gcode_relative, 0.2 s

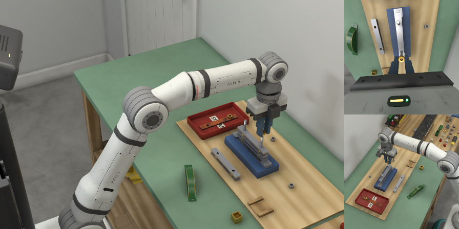R 635 -29 151, 0 0 -100, 100 1 0, 16. Base. Camera -149 -980 1154, 36 70 -62, 89 -46 -1

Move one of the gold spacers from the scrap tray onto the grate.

G91 G1 X-0.6 Y0.3 Z-7.4 A0.0 B0.0 C0.0 S0.2
